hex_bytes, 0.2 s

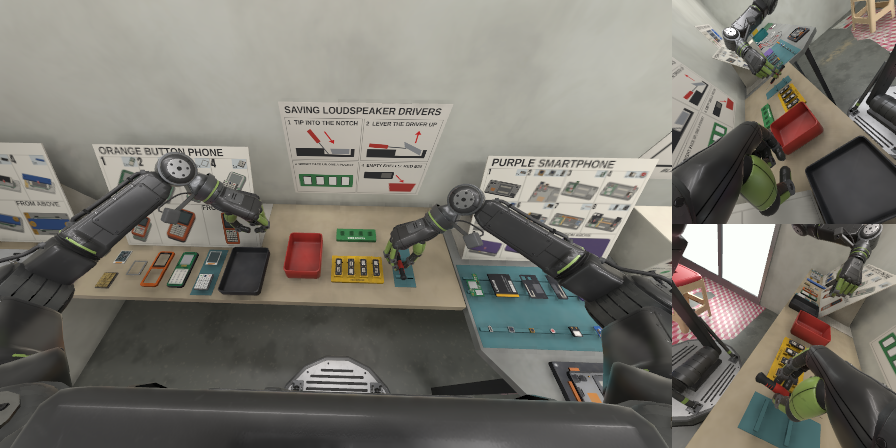R 172 532 283, -2 97 -22, -100 -1 4, 9, tips 15 35 124, 24 59 126, 6 59 125, -10 41 58, -22 41 53. L -220 485 355, 1 100 1, -100 1 1, 2, tips 18 -35 106, 18 -59 108, 6 -43 74, -10 -40 66, -22 -39 60. Base. Camera 603, 0 79 62, 100 0 0

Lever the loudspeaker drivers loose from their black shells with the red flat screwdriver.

8F491C7327C5AD8899FFF800800800800800800800800800800800800800800800800800800800800800FB4800800800800800800800800800800800800800800800800800800
